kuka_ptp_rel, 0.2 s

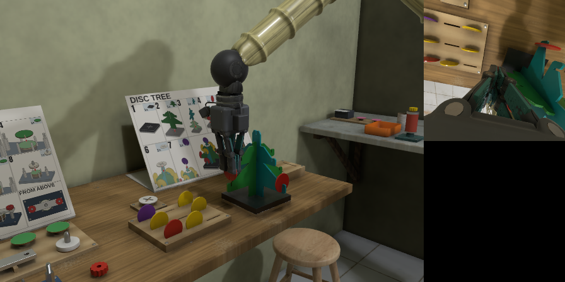R joints 136 -4 48 97 -35 -54 73, 641 199 125, -1 1 -100, -18 -98 0, 2. Torso joints 510. Camera 102 863 411, 65 -72 -25, -75 -67 -2

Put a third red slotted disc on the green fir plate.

PTP_REL {A1 -0.20, A2 -0.18, A3 -0.21, A4 0.09, A5 -0.07, A6 0.40, A7 0.05}
GRIP(0.0)
